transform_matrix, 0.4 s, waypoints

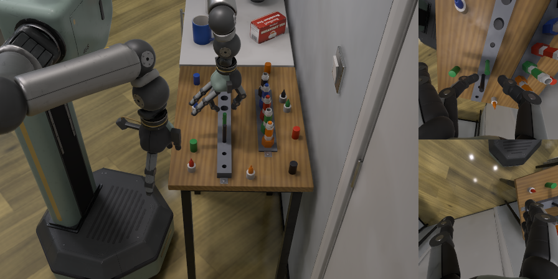R 418 -301 261, 0 0 -100, 0 100 0, 126, tips 0 -75 145, 23 74 147, 0 74 147, -23 74 147. L 493 80 130, 0 1 -100, 91 42 0, 34, tips 0 27 145, 23 -102 130, 0 -25 146, -23 -102 129. Base. Camera 734 -1008 1156, -18 66 -73, 97 25 -1
right matrix: -1.000 0.000 -0.002 0.418 0.000 1.000 0.001 -0.301 0.002 0.001 -1.000 0.261; gripper: 0.126; thumb: 0.000 -0.075 0.145; index: 0.023 0.074 0.147; middle: 0.000 0.074 0.147; ring: -0.023 0.074 0.147
left matrix: -0.424 0.906 -0.002 0.493 0.906 0.424 0.008 0.080 0.009 0.001 -1.000 0.130; gripper: 0.034; thumb: 0.000 0.027 0.145; index: 0.023 -0.102 0.130; middle: 0.000 -0.025 0.146; ring: -0.023 -0.102 0.129
base: 0.000 0.000 0.000

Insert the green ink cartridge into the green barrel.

right matrix: -1.000 0.001 -0.001 0.418 0.001 1.000 0.000 -0.301 0.001 0.000 -1.000 0.261
left matrix: -0.423 0.906 -0.004 0.491 0.906 0.423 0.007 0.079 0.008 -0.001 -1.000 0.126; gripper: 0.035; thumb: 0.000 0.028 0.145; index: 0.023 -0.102 0.129
